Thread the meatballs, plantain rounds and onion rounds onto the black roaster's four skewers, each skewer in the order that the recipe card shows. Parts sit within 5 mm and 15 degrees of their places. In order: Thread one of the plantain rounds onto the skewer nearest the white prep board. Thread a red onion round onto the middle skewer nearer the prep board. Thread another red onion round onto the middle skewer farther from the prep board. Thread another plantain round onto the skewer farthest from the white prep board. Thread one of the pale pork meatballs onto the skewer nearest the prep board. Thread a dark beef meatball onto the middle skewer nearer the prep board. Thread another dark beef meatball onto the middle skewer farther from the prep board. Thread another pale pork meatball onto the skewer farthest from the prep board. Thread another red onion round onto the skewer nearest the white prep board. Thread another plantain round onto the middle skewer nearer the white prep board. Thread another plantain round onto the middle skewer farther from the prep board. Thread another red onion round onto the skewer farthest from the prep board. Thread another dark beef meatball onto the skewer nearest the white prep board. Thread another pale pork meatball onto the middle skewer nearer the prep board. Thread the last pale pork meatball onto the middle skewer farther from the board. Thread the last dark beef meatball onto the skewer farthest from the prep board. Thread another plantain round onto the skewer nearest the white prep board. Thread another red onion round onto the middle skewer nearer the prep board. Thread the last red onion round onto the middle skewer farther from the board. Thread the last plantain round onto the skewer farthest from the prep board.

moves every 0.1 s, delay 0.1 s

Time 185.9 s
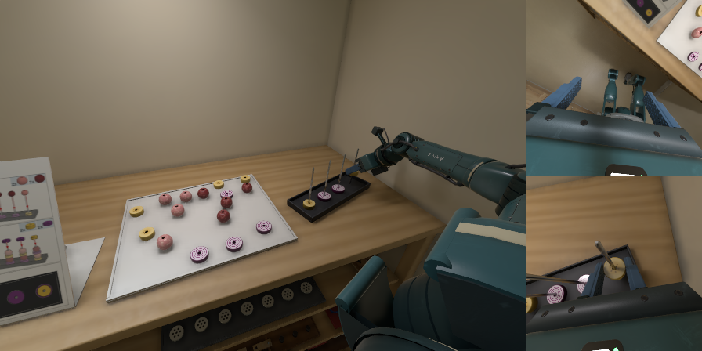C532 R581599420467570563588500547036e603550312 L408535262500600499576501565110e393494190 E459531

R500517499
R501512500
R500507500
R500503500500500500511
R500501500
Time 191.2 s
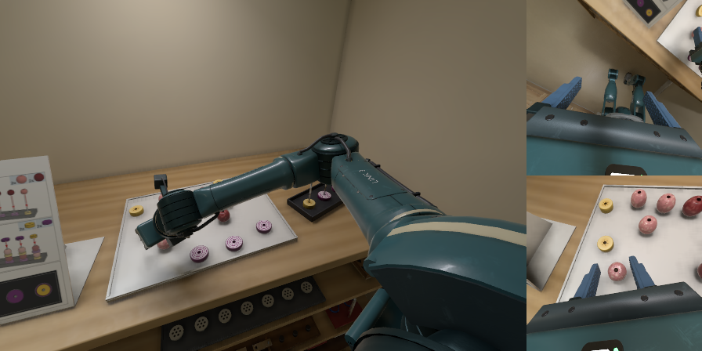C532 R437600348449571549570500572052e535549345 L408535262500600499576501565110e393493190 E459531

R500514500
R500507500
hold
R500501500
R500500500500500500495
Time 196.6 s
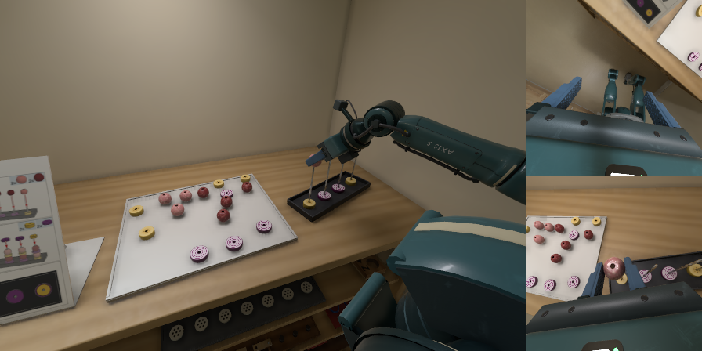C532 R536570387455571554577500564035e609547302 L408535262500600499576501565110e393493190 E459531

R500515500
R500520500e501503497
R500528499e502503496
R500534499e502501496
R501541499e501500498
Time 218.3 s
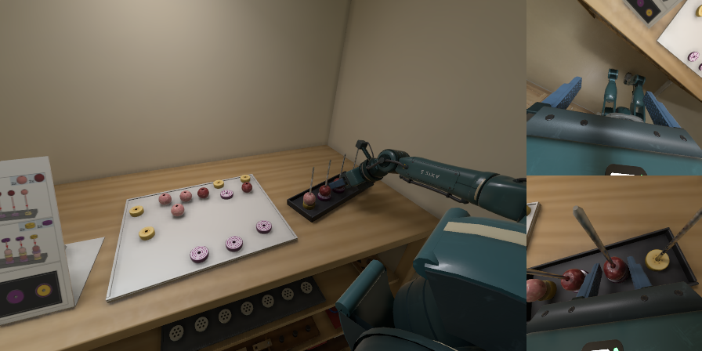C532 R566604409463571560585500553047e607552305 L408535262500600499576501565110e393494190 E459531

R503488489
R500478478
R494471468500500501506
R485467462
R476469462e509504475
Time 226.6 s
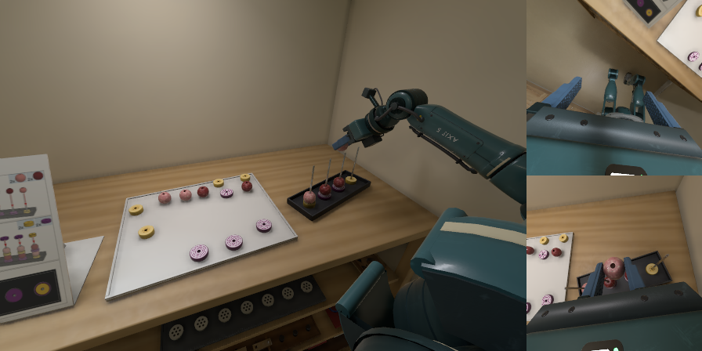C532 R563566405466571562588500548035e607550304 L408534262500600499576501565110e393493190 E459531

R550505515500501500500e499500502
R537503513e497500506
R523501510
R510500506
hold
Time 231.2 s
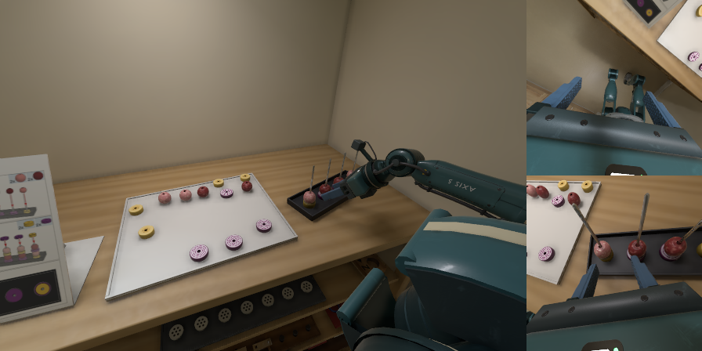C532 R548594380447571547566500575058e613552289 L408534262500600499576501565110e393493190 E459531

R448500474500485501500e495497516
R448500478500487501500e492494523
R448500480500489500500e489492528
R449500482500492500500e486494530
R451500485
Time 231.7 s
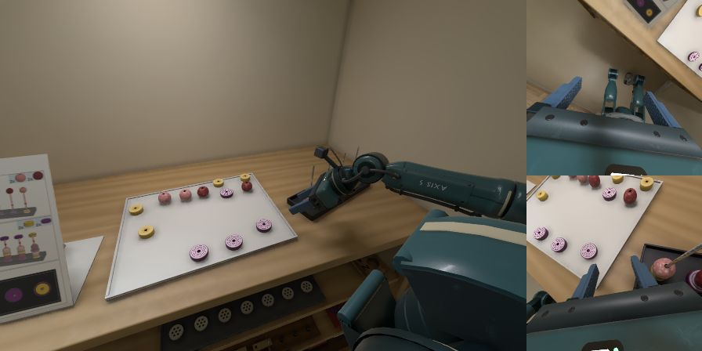C532 R521594368437571532545500589058e610550299 L408534262500600499576501565110e393493190 E459531

R454502488499498501500
R465504491499499500500
R478503495
R491502498
hold
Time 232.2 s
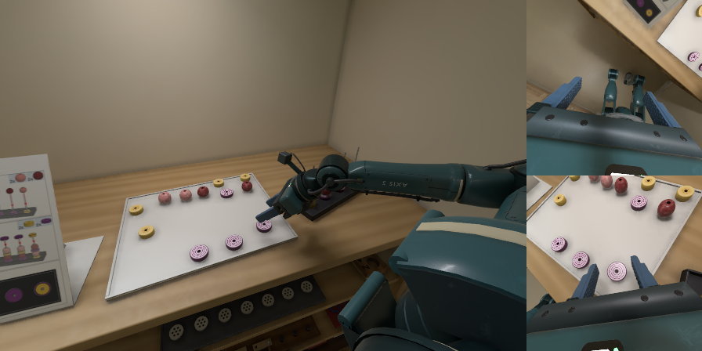C532 R500595362436571529541500591058e602546313 L408534262500600499576501565110e393493190 E459531

R500500500
hold
R500500500
R500504501
R500510501
R500519501
R500524501
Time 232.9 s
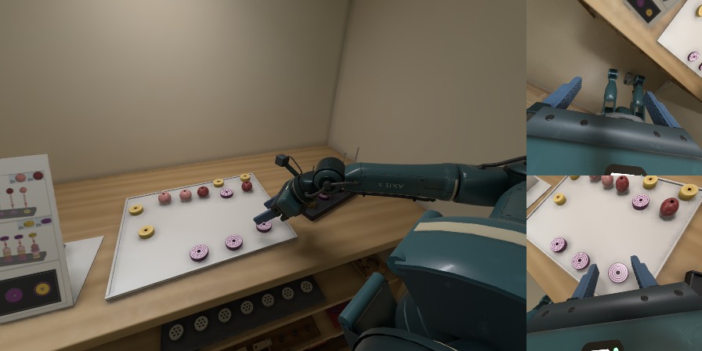C532 R500597362436571529541500591058e601546314 L408534262500600499576501565110e393493190 E459531

R501521500
R501514500
R500508500
hold
R500501500
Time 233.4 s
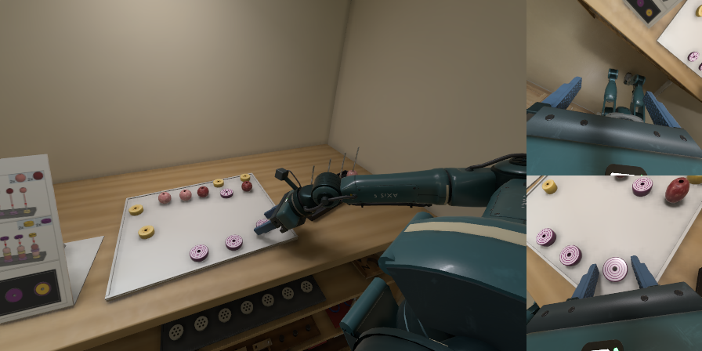C532 R500606363436571529541500591058e600546316 L408534262500600499576501565110e393493190 E459531

hold
R500500500500500500492
R500500500
hold
R500500500500500500492
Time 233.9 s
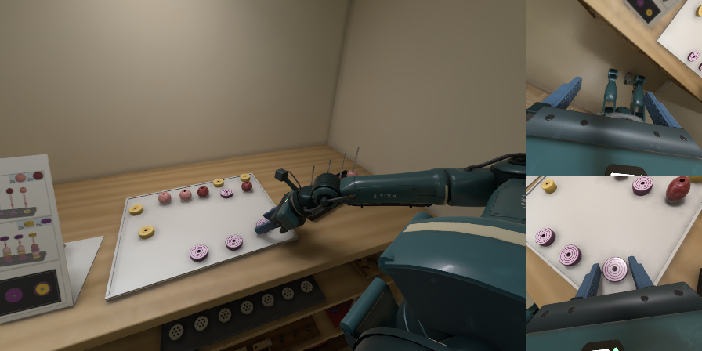C532 R500606363436571529541500591050e600546316 L408534262500600499576501565110e393493190 E459531

hold
R500500500500500500492
hold
R500500500500500500492
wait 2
R501493500
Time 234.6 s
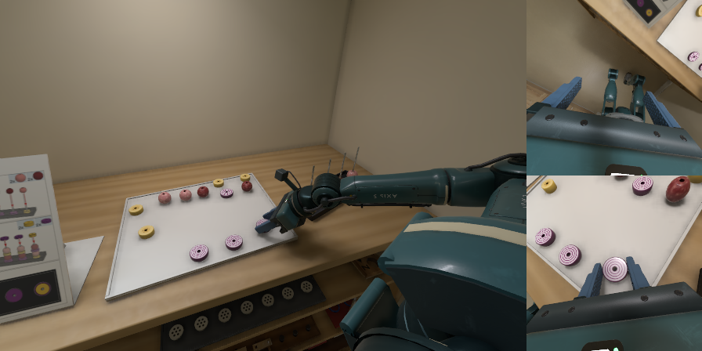C532 R500606363436571529541500591043e600546316 L408534262500600499576501565110e393493190 E459531

R503484501
R510470504500501500500
R519462508500503500500
R529459512500508500500e516510475
R535462514500513500500e517511473
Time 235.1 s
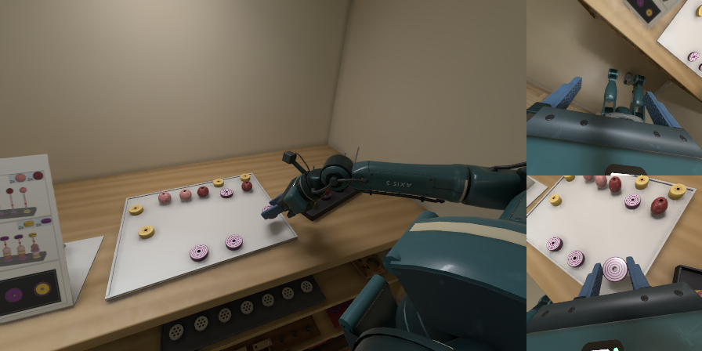C532 R505593365437571531544500590043e604546311 L408534262500600499576501565110e393493190 E459531

R538466515500517500500
R537471515500519500500
R538472516500520500500
R541471517500518500500
R542473519500513500500e505507487
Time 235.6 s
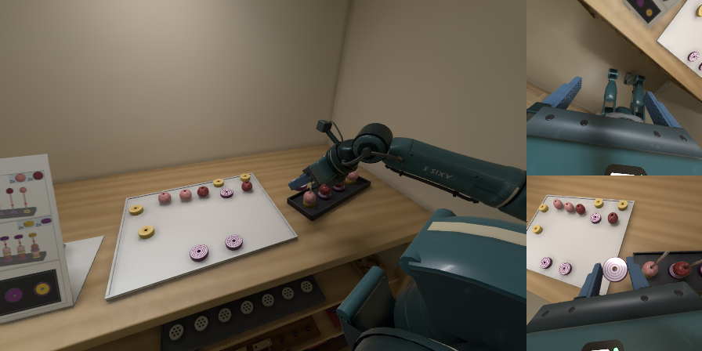C532 R525576372449571549570500572043e610550299 L408534262500600499576501565110e393493190 E459531

R541477520500508500500e503507491
R532486518
R520494512
R509498507
hold
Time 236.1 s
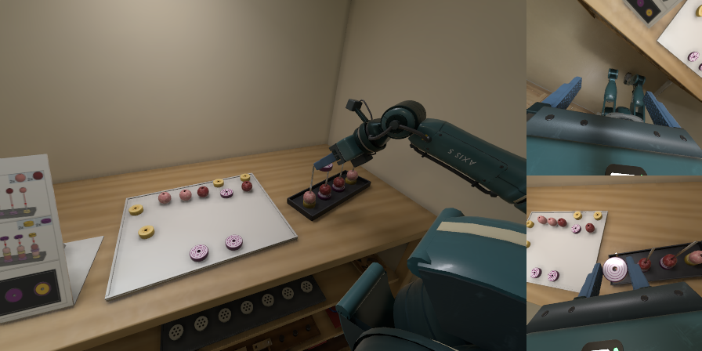C532 R542568380454571554576501564043e612552295 L408534262500600499576501565110e393493190 E459531

hold
hold
R496501505
R491501511
R487502516
R487502516
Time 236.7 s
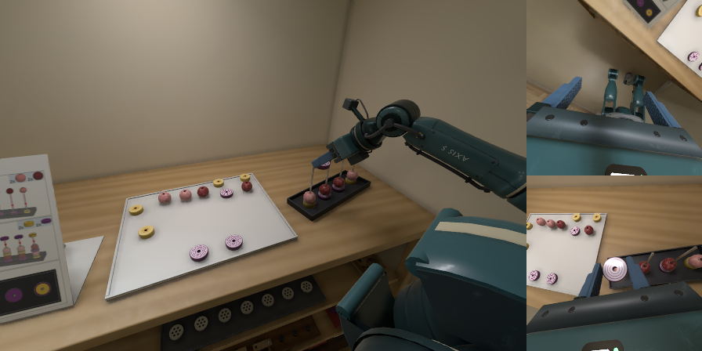C532 R540568383454571554576501565043e611551297 L408534262500600499576501565110e393493190 E459531

R491503512501501499500
R495505506
R498507501500500500500
R500510500
R501516500
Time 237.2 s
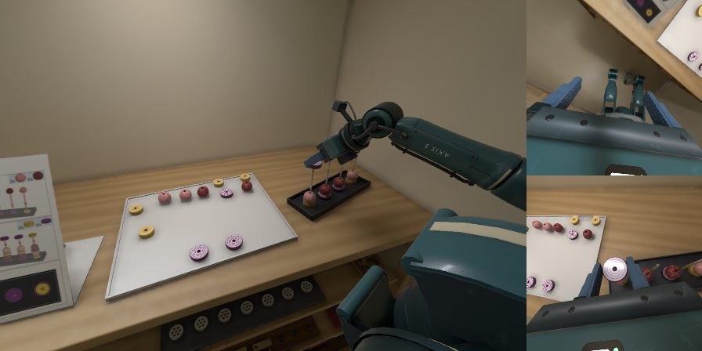C532 R536571387455571554577500564043e608549302 L408534262500600499576501565110e393493190 E459531

R500522500e501504497
R500530499
R500535499
R501535499
R500530500
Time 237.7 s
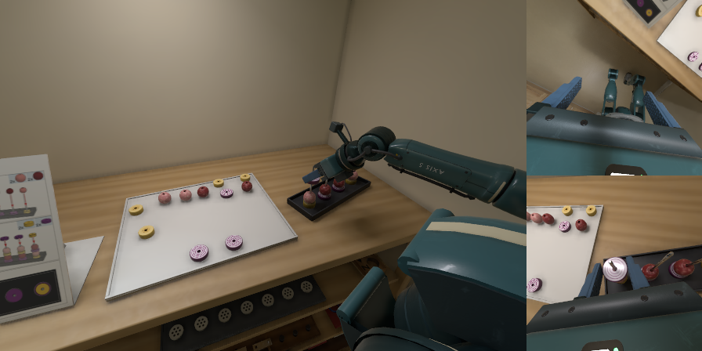C532 R536585387455571554577500564043e609550300 L408534262500600499576501565110e393493190 E459531

R500522500
R500515500
R500508500
R500504500500500500510
R500501500
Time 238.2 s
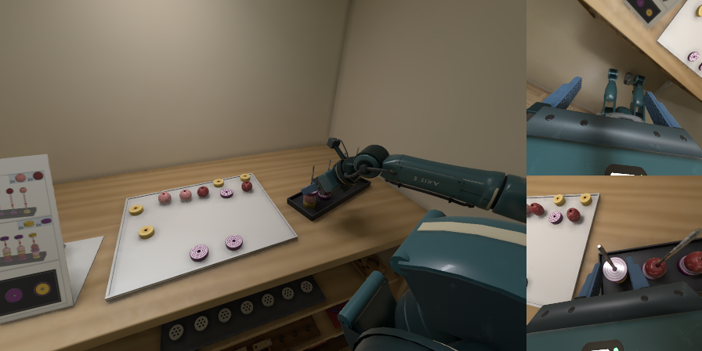C532 R536594388455571554577500564043e609549301 L408534262500600499576501565110e393493190 E459531

hold
hold
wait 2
R502495495
R504488489
R501479477e508506481
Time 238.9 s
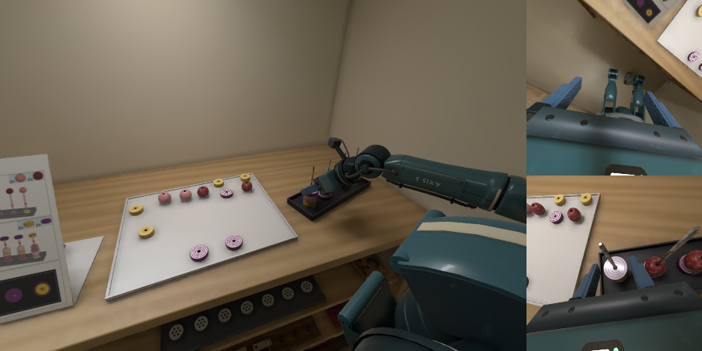C532 R537593386455571554577500564053e610549300 L408534262500600499576501565110e393493190 E459531

R494472467e507509480
R480471463
R467475465500499500500
R455482471
R449486478499498500500
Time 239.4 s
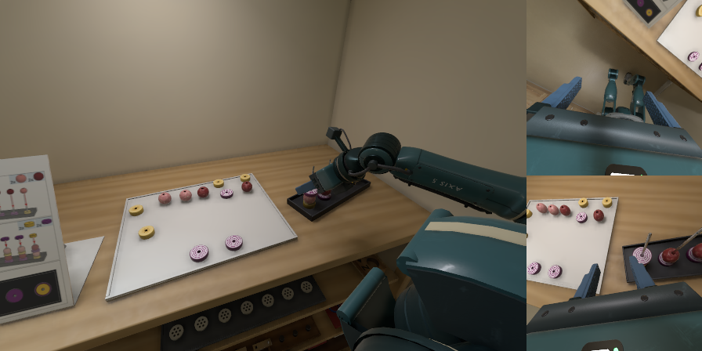C532 R528580370455571554577499564053e612551294 L408534262500600499576501565110e393493190 E459531

R445490484
R444493488500498500500
R442497491500497500500
R443499492500497500500
R444502493500498500500
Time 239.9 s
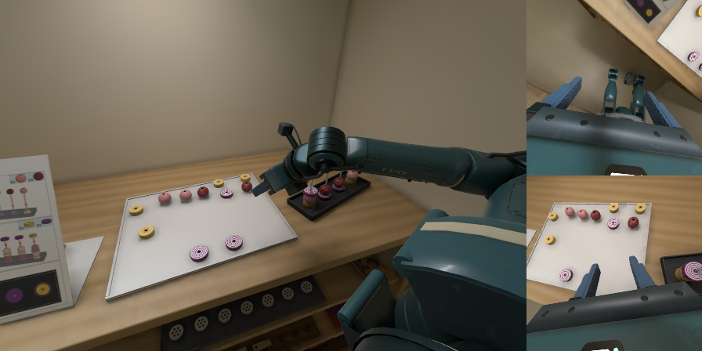C532 R498577363453571552574500567053e600544316 L408534262500600499576501565110e393493190 E459531

R444503494500498500500
R443506494500498500500e447487536
R443507494500498500500
R443509495501498501500
R444512496500498501500
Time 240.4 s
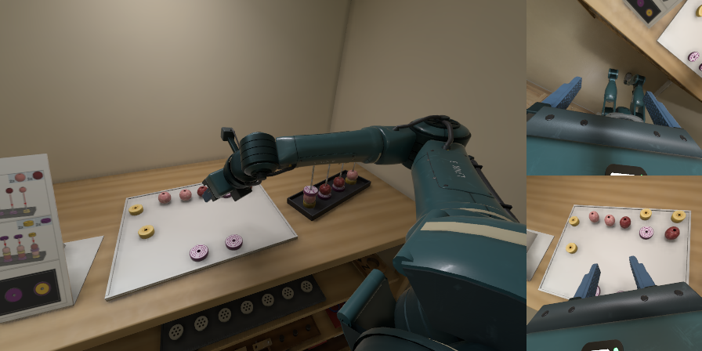C532 R469579360451571551572500569053e573537337 L408534262500600499576501565110e393493190 E459531

R444514496500498500500
R445516496500498500500e445501511
R446519496e444502506
R448521497
R450522497501499500500
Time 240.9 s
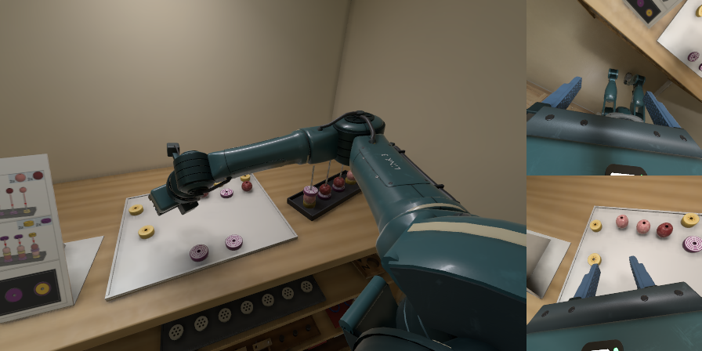C532 R440587358450571549570500571053e543537344 L408534262500600499576501565110e393493190 E459531

R453520498
R465516498
R478510499
R490504500
hold
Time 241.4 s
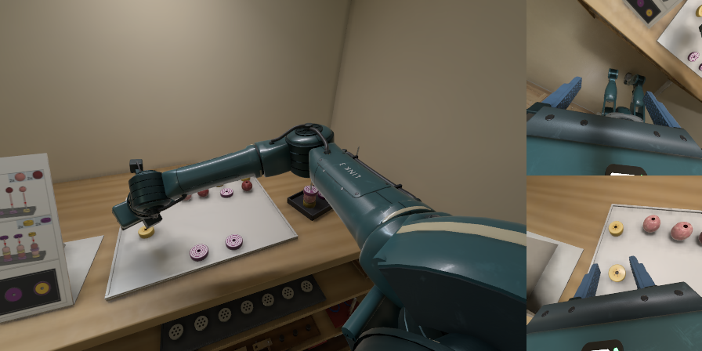C532 R421595357449571549570500572053e522542343 L408533262500600499576501565110e394493190 E459531

hold
hold
hold
R501505500
R501511500
R501519500
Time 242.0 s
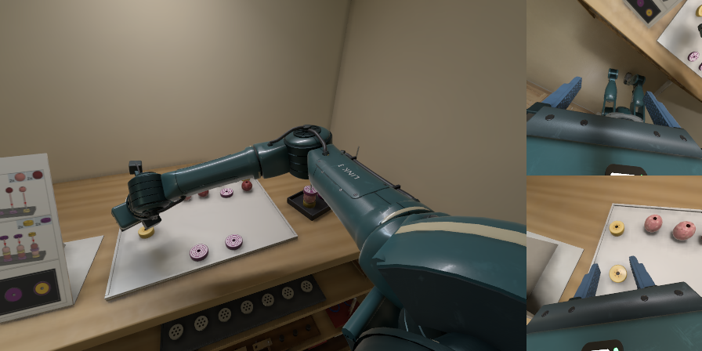C532 R421596357449571549570500572053e521543343 L408533262500600499576501565110e394493190 E459531

R501524500e497510499
R501522499e498509499
R500514499e498505499
R500508500
R500503501
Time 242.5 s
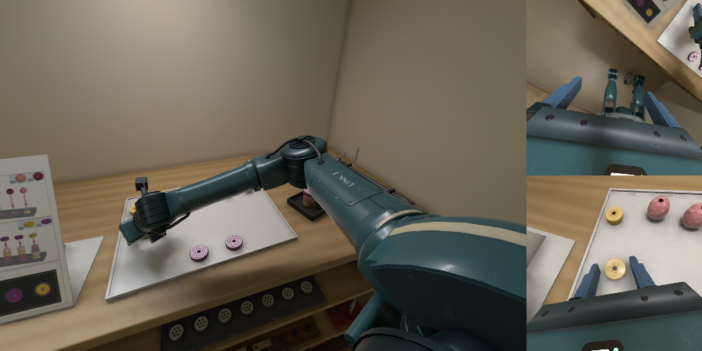C532 R421606357449571550570500572053e521548342 L408534262500600499576501565110e393493190 E459531

hold
hold
R500500500500500500492
hold
R500500500500500500492
R500500500499500500492
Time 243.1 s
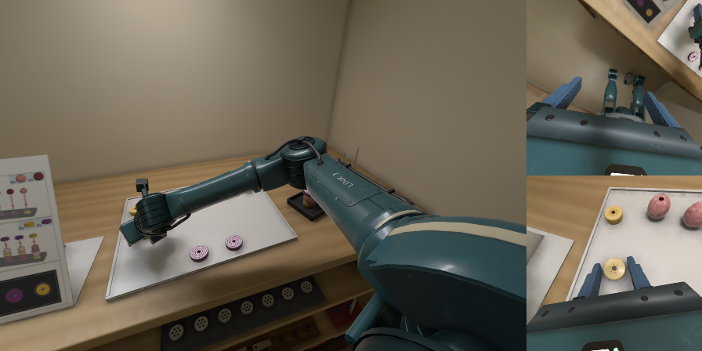C532 R421607357449571550570500572045e520549342 L408534262500600499576501565110e393493190 E459531

R500500500499500500492
R500500500500500500492
hold
R500500499500500500492
hold
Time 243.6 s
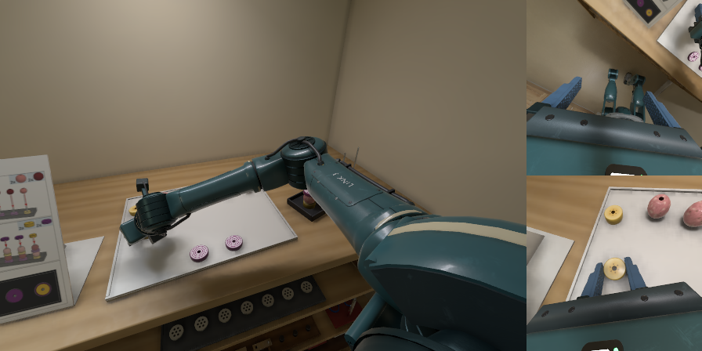C532 R421607357449571549570500572036e521549342 L408534262500600499576501565110e393493190 E459531

R500500500
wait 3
R502493500
R505485501
R518475504
R532471508
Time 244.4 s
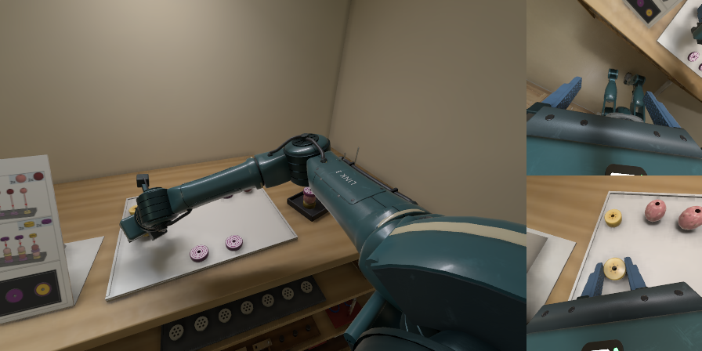C532 R423603357449571549570500572036e522547343 L408534262500600499576501565110e393493190 E459531

R543473510
R549477511500501500500
R553480512500502500500e553487499
R554482513500502500500
R554483513499502500500
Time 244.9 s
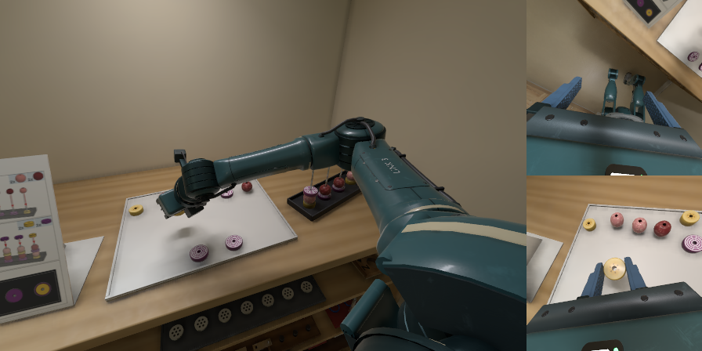C532 R447590363450570550571500571036e545540345 L408534262500600499576501565110e393493190 E459531

R554483513499503499500
R554483513500503499500
R554484513500503500500
R554485513500503500500
R555485513500504500500
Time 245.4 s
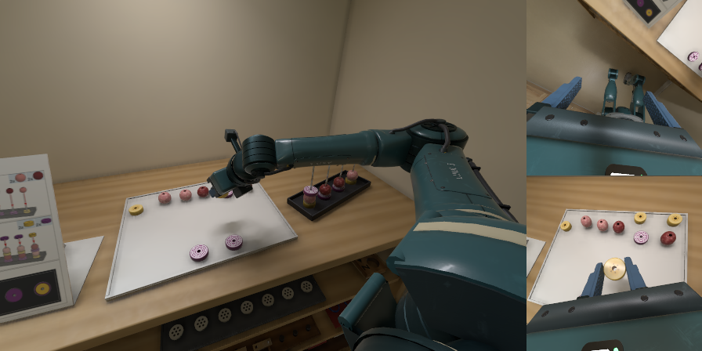C532 R475581369452571552574500567036e573539337 L408534262500600499576501565110e393493190 E459531

R554485513500504500500
R555485513500503500500
R554485514500503500500
R554485514500503500500
R553486514500503500500
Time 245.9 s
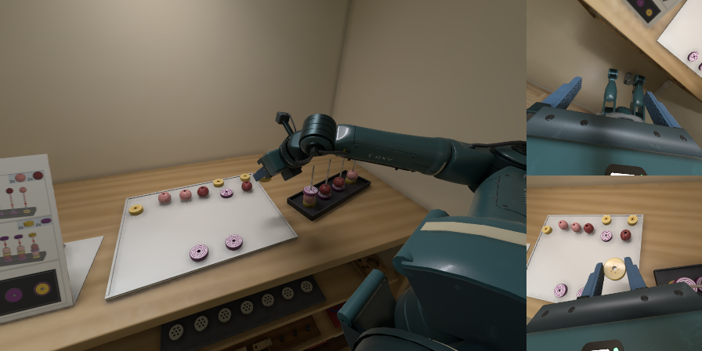C532 R503573376455570555578500563036e596543320 L408534262500600499576501565110e393493190 E459531

R555486514500503499500e524514467
R555488514500503499500e518515471
R554491515500503500500e515514473
R554496515e514511473
R555500516e512510475
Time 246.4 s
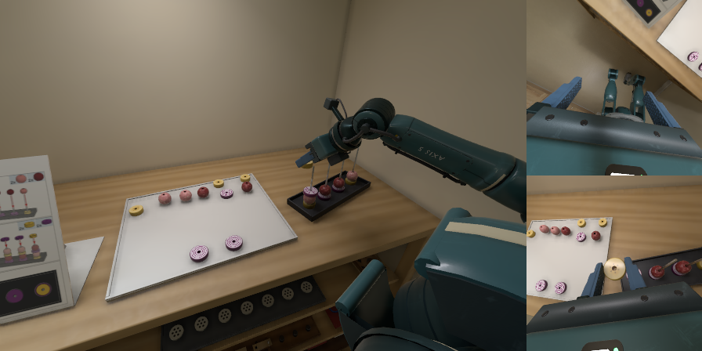C532 R532567382458571557580500559036e607550304 L408534262500600499576501565110e393493190 E459531

R553502517500501500500e508507481
R549503517e504507488
R536503514
R522502511
R510501507
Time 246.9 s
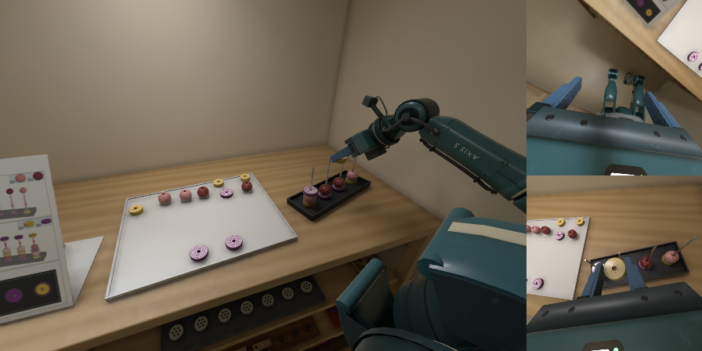C532 R555568390458571557581501559036e611554295 L408534262500600499576501565110e393493190 E459531

hold
R500500500
hold
R499500501
R496500505
R491501511500500499500
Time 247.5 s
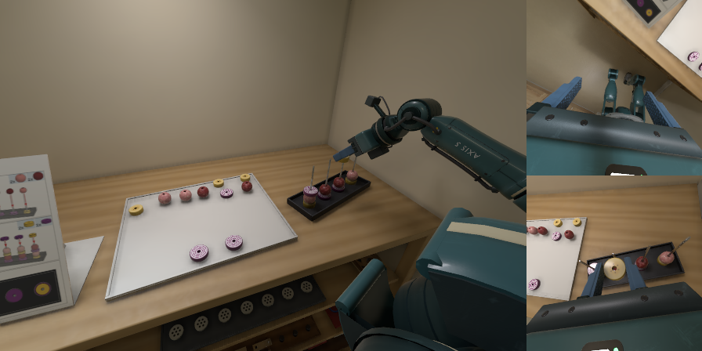C532 R557568391458571557581500559036e611554296 L408534262500600499576501565110e393493190 E459531

R488502516
R487503517
R491504512
R495505506
R498507502
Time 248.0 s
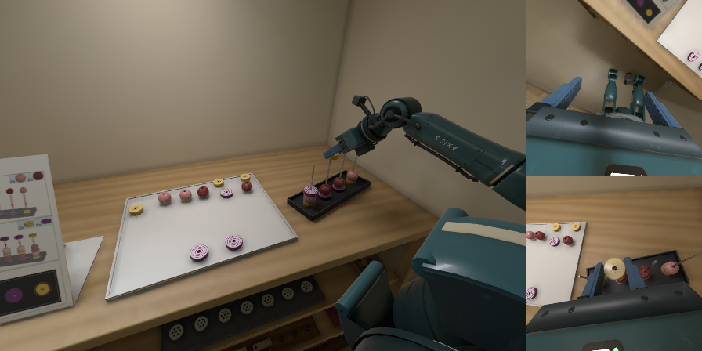C532 R552570398459571557581500559036e608550302 L408534262500600499576501565110e393493190 E459531

R499509500
R500513500
R501516500
R501522500e501505497
R500527499
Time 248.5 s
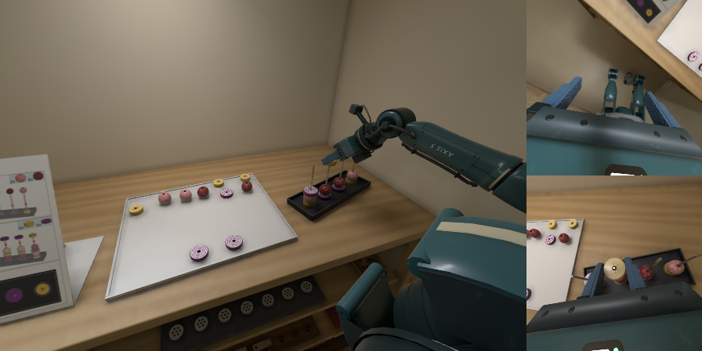C532 R551576398459571557581500559036e609550302 L408534262500600499576501565110e393493190 E459531

R500530500
R500532499
R500528499
R500523499
R500515500
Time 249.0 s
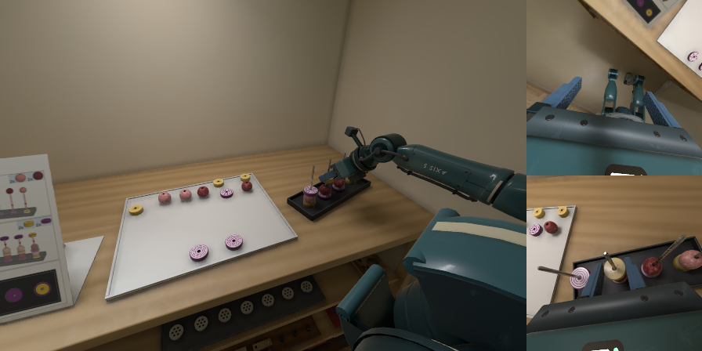C532 R551591398459571557581500559036e609551301 L408534262500600499576501565110e393493190 E459531

R500510500
R500506500
R500503500500500501511
hold
R500500500500500500500
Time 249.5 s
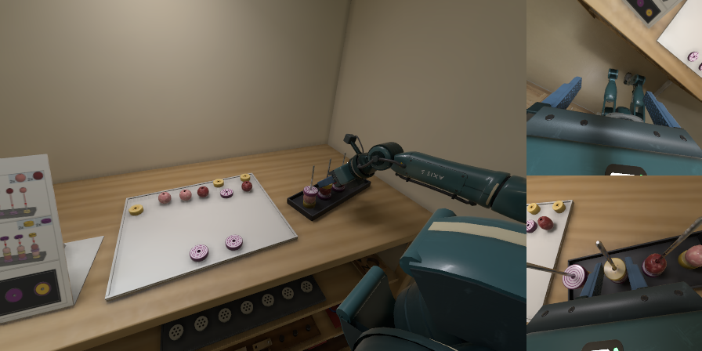C532 R551595398458571557581500559043e609551301 L408534262500600499576501565110e393493190 E459531

R500500500
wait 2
R502495496
R504489490e505506488
R502479480e507508482
R496472472500500500505
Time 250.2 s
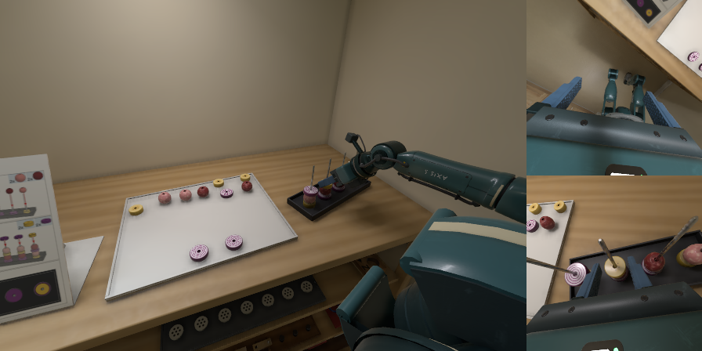C532 R552593396459571557581500559047e610552299 L408534262500600499576501565110e393493190 E459531

R485470466
R475472464500499500500
R466476468e501500498
R459480473499498500500e497499510
R452485481499496500500e492495523
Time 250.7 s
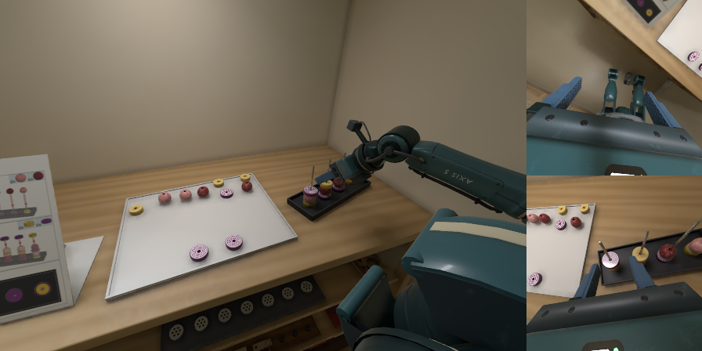C532 R543579380459571557581499559052e613553291 L408534262500600499576501565110e393493190 E459531

R449490490500496500500
R447496502500496500500
R448500512500495500500
R450503521500495500500
R454506526500496500500
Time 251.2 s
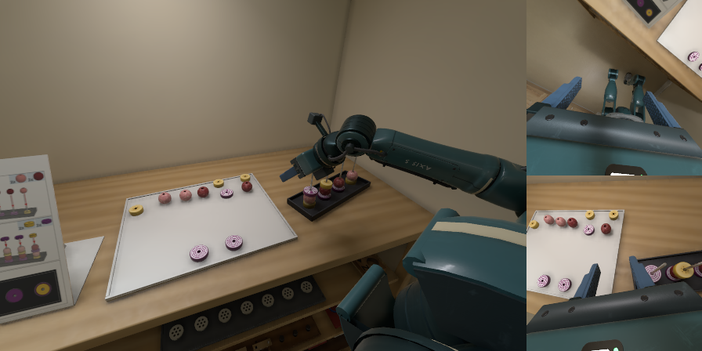C532 R517575378455571554577499564052e605547309 L408534262500600499576501565110e393493190 E459531

R455508529500496501500
R456510530500496501500
R457512530500497500500
R457514530501497500500
R458517530501498500500e456495527
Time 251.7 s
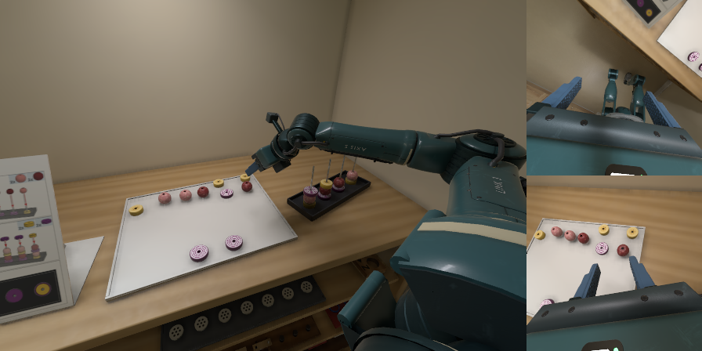C532 R493579392451571550572500570052e586541329 L408534262500600499576501565110e393493190 E459531

R459519530e454494524
R459520530501499500500e453498521
R461520530
R463521529
R466519527
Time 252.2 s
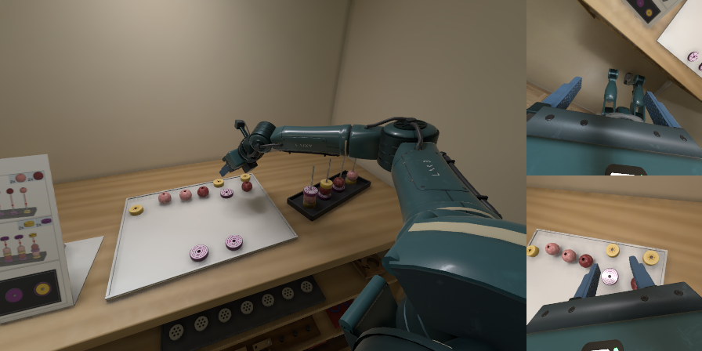C532 R471589407450571549570500572052e562540341 L408534262500600499576501565110e393493190 E459531

R475513521
R485508514
R494503508
hold
hold
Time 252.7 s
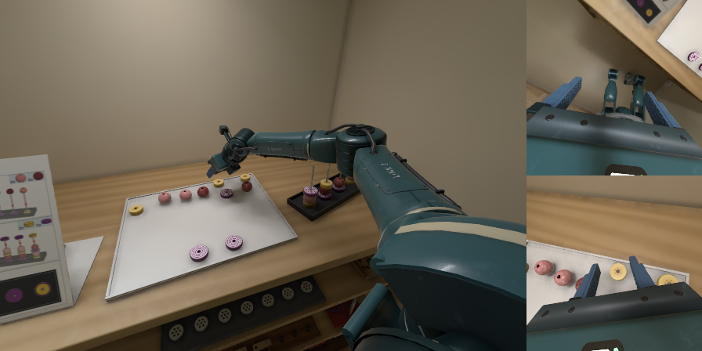C532 R460596416450571549570500572052e546544344 L408534262500600499576501565110e393493190 E459531

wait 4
R501500501
hold
hold
hold
R499505500
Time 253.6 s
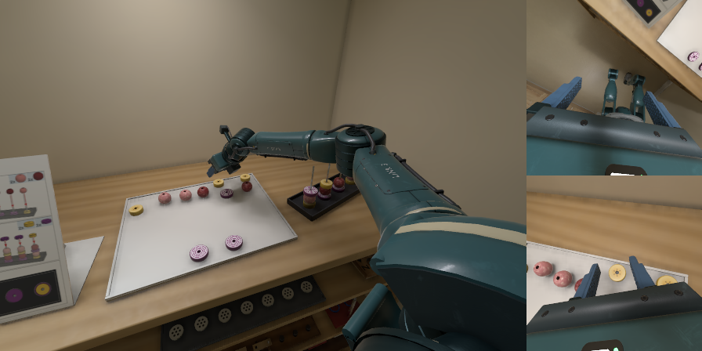C532 R460596417450571549570500572052e546544344 L408534262500600499576501565110e393493190 E459531

R499511500
R499519499
R499524500
R499522500
R500515500
